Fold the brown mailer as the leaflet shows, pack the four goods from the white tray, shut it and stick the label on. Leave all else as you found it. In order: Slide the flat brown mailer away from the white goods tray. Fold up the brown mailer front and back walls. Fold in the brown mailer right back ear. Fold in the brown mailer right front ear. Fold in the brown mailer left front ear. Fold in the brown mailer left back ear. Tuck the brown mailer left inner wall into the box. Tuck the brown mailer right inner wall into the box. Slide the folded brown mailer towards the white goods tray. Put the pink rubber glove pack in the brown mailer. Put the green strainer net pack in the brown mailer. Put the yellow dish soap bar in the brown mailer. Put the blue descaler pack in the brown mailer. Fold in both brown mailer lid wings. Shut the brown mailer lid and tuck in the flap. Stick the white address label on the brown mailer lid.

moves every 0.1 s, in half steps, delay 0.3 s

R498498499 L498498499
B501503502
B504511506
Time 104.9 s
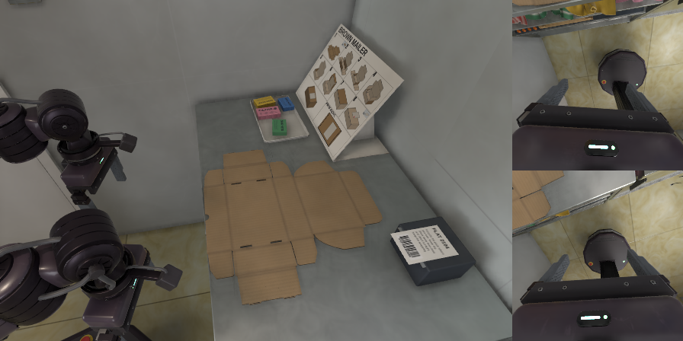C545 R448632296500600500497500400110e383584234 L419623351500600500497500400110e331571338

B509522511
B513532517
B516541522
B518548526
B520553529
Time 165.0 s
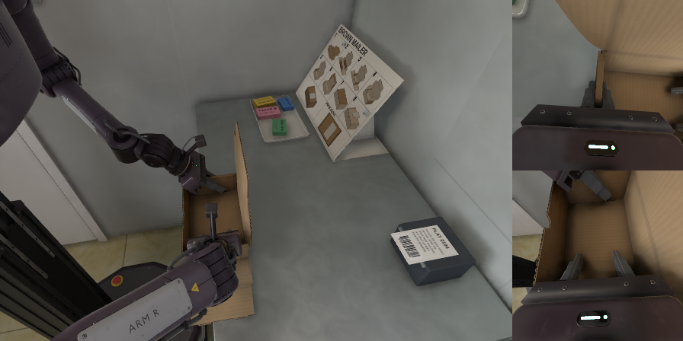C545 R470662353487570571598499519056e442573254 L472660392565575511517500401010e365590429

R500462472503500499500 L499510497
R508438463 L499510497502502497500
R504430454
R500436446500502500503
R495450439500512500500
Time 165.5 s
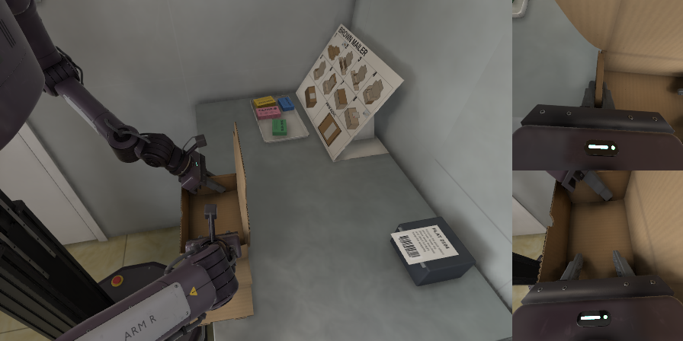C545 R471656349486570570598500519056e441568247 L472660392565575510516499401009e365590430

R489466433503524499500
R488486435503538499500
R488500439503548499500
R488508442504556498496
R490510443504562498500
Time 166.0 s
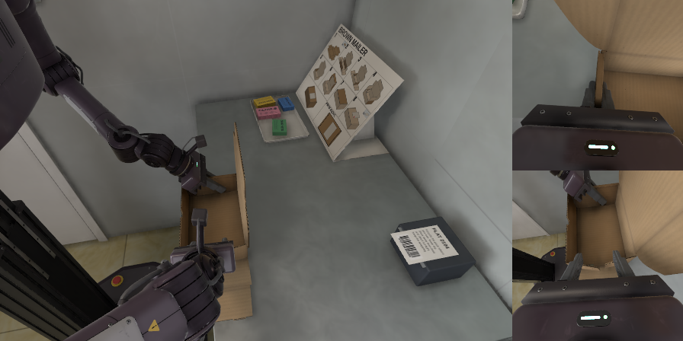C545 R470643331500569572600499502059e430554231 L472660392565575511516500401009e365590430

R489512452504560498500
R492512463503556499506
R493512468503552499500
R495512474501548498500
R494514475501550498500 L498510499499500497500
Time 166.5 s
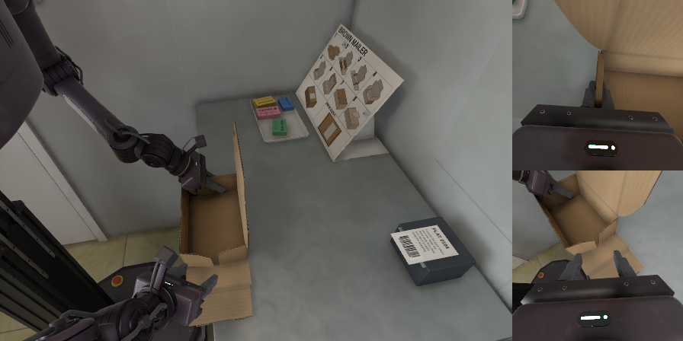C545 R467645318535567566589498454055e419546223 L472660392565575511516500401009e365590430

R492516474502552497500e476542513
R490516473502550497500
R489516475502548497500
R488516477501544498500
R486518477502538497500
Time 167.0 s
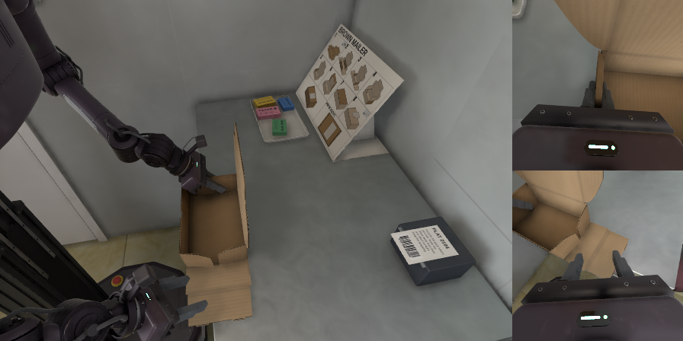C545 R466649309564565541554499416055e412554225 L472660392565575510516500401009e365590430

R475532468502538492500
R461548460504536489500
R462562466504522486500
R471574478503508488500
R489568491
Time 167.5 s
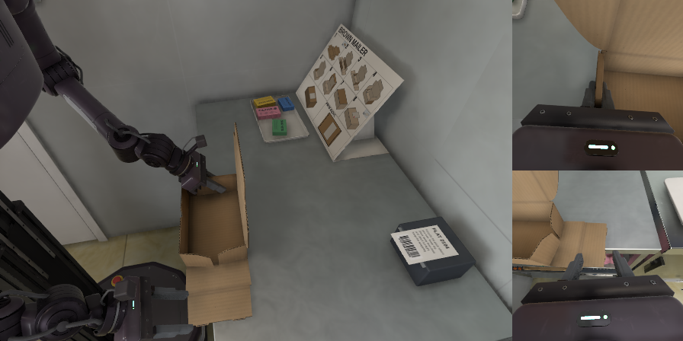C545 R461655302577562518522500402055e401567233 L472660392565575510515500401009e365590430

R501554498
R506530501
hold
hold
hold
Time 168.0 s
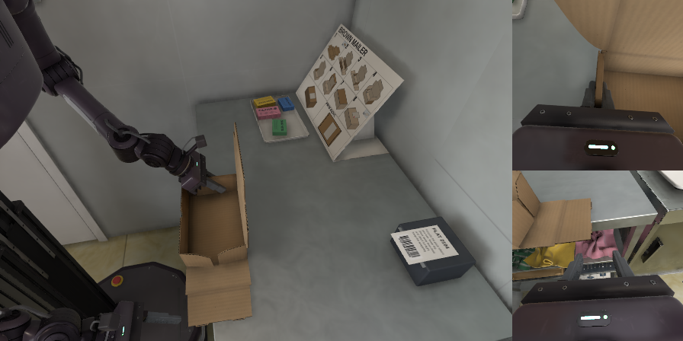C545 R456672297582556513516501401055e396576242 L472660392565575510515500401009e366590430

R512500503
R529498506
R544490508500502500500e523502500
R548480510499502502500
R532456510500500504500
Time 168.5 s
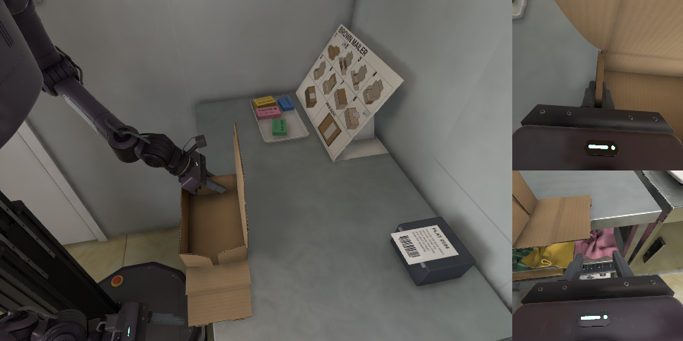C545 R460672298582556513516501401055e397577242 L472660392565575510515500401009e366590430

R510432511499500506500
R500424516499500509500
R498424522498500511500
R498428531498500511500
R494434541498502511500
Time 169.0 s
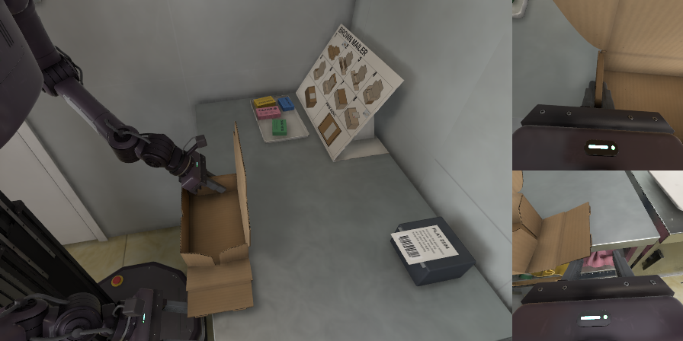C545 R466659301579560512515500401055e402570236 L472660392565575510517499401009e365590430

R494442552498502511500e505512508
R494450561499500509500
R492464572500500507500
R490476575500502504500
R493488575500502504500
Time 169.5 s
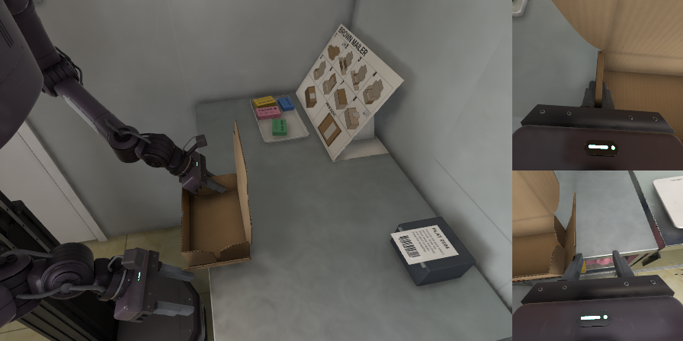C545 R465642313572569511515500401055e403570235 L472660392565575511517499402009e365590429

R498500573500500504500
R502514567500500504500
R505524566
R513532552504500505500e513524540
R518542532503500507500
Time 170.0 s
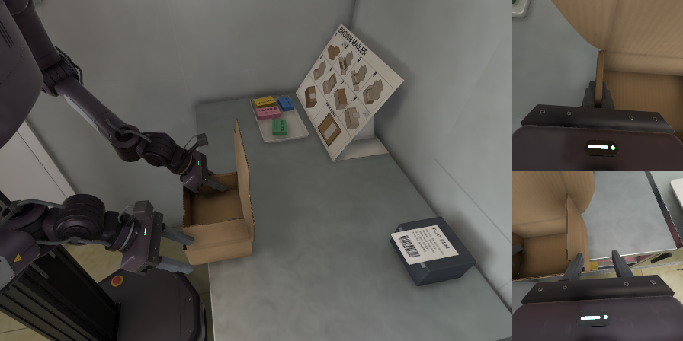C545 R463641330569572509515498401054e398584252 L473660393565575511518499402009e366590430

R526544518
R531540511
R538534506
R541532506
R544530505
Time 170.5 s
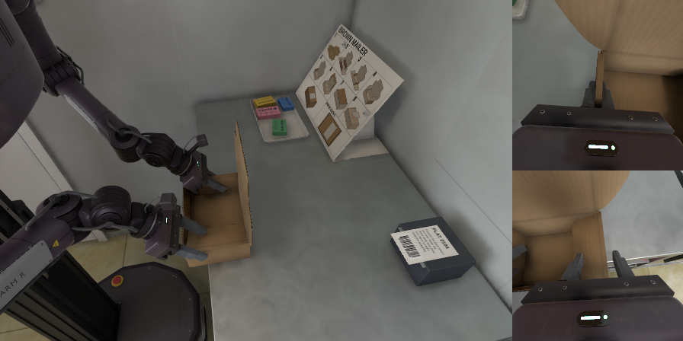C545 R469650340567574510514500401055e402589260 L473660393565575511517500401009e366590430

R544528505
R537520504
R525514501
R513508498
hold
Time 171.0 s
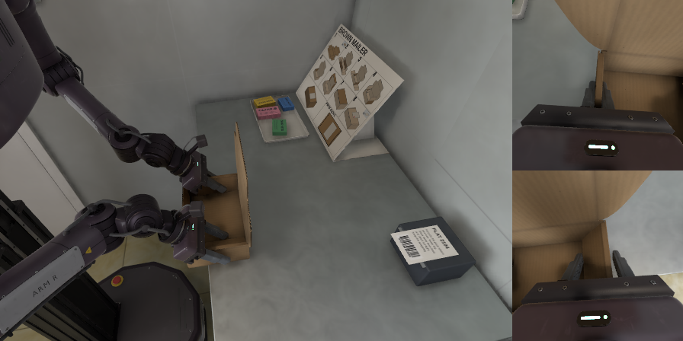C545 R480658342566574510514500401056e406591264 L473660392565575510516500401009e366590430

hold
hold
R500498496500500500489
R501500494500498500467
R502500489
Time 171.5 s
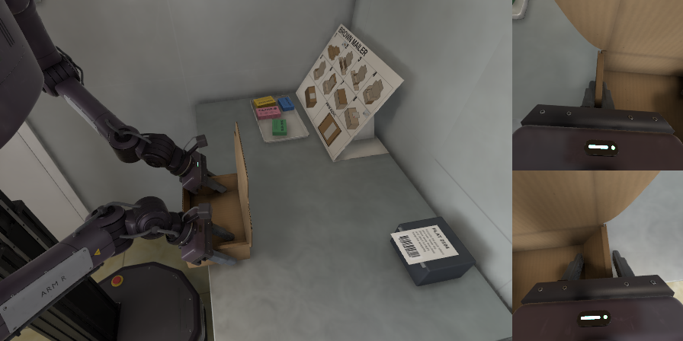C545 R482659342566574510515501401056e406591264 L473660392565575511516500401009e366590429

R502500485498498499460
R502500485498498499460
R500498488500500500461
R499496490
hold
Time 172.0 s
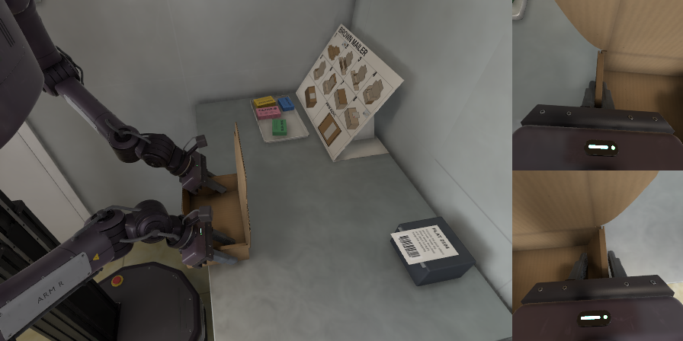C545 R483659339566574511517500401025e406590262 L473660392565575510516499401009e366590430

R498496503
R498494503
R498494503
R496494502
hold
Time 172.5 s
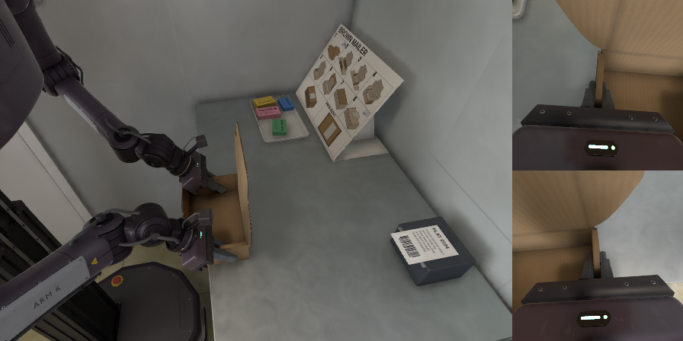C545 R483658338567574510516499401009e406589261 L472660392565575510516499401009e366590430

hold
R498498503
hold
R498498503502498501508
R496502502
R496506502
R496512502
R496516502502500501500e504502500
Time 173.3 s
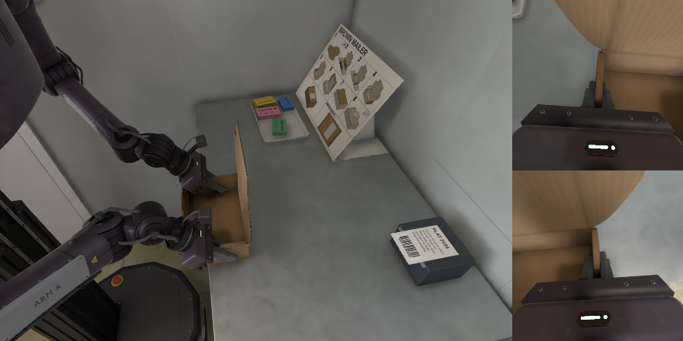C545 R483658338567574510516499401009e406589261 L472660392565575510516499401009e366590430

R496522502
R496528502499500502508
R496530502
R496530502
R496528502501498498500
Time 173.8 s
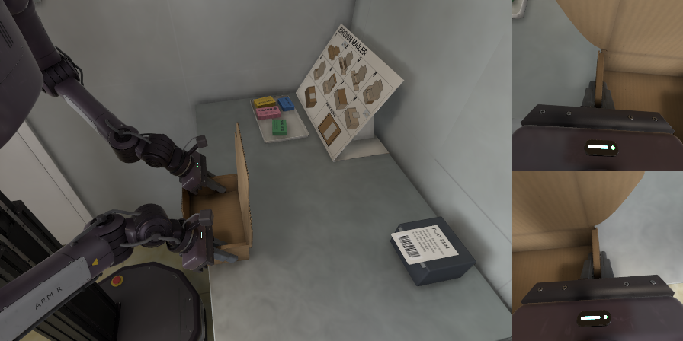C545 R483660338566574511516500401010e407590261 L472660392565575511516500401009e366590429

hold
hold
R497518501500498496490 L497506498
R500510500 L501502498
R510502503 L510498499
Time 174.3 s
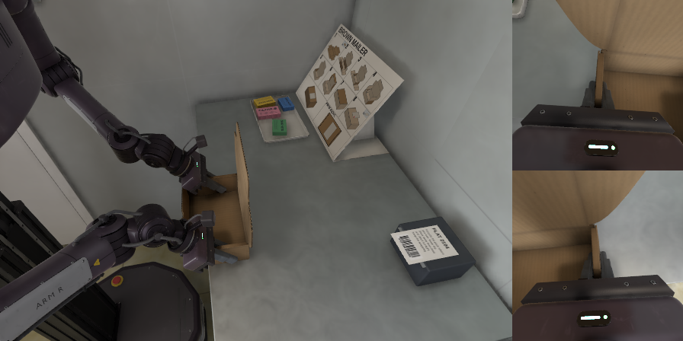C545 R483660338565575511516500401010e407590261 L472660392565575511517500401009e366590429

R525494505 L525494501499500497500
R545494511 L542494504501498498500
R557496513501498498500 L551496507
R559496514501498498500 L555498510499498502500
R561496515501498498500 L555498510
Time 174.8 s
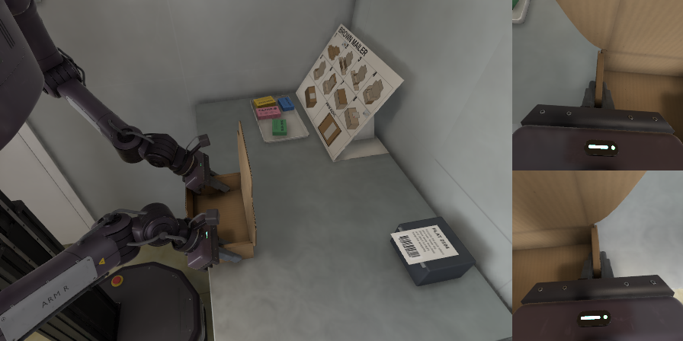C545 R490660339566575511517500401009e409590262 L479660393566574512517500401009e368591428

R559498514501498498500 L555498510499498502500
R560498513501498498500 L556500508499498502500
R562498514501498498500e536500529 L556500508
R559498514501498498517e537500527 L553500508500498500517
R539504509 L536506505
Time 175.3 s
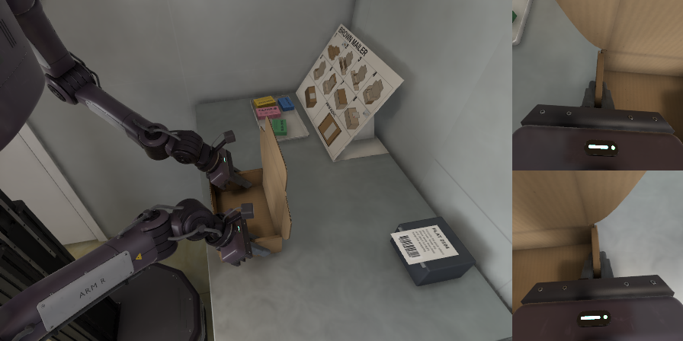C545 R507660343565575513519500402009e416592269 L495659397566574513519500402009e379594424

R518512506 L515514502499500502500
R502520504 L501520498
R502526501499500497500 L499526497
R500528500 L500528500
R501532498 L500532500
